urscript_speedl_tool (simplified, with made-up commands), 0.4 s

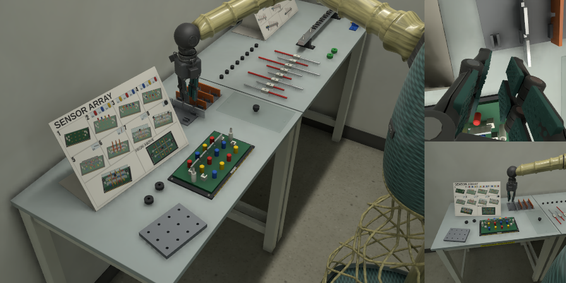R -74 928 1380, 0 100 -1, 86 0 51, 21. Camera 1058, 1 64 77, 100 -1 0

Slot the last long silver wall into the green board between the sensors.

speedl(in_tool([0.148, 0.037, 0.025, 0.00, 0.01, -0.71]), a=5)
rq_move(207)
